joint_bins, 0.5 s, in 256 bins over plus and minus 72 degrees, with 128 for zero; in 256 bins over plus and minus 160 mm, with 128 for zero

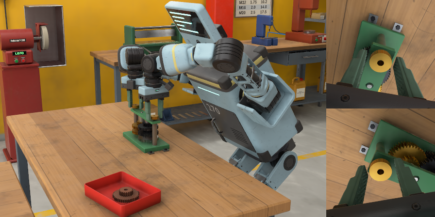R joints 133 27 -78 101 -77 104 -139, 477 -95 139, 0 1 -100, -59 81 1, 42. L joints 163 22 -117 100 -53 77 159, 479 88 139, -1 0 -100, 100 9 -1, 42. Torso joints 329. Base. Camera 1216 1617 643, -44 -86 -27, -89 45 0

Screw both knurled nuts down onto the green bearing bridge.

131 128 126 128 130 126 130 0 128 128 129 128 128 129 126 3 127 128 128 128
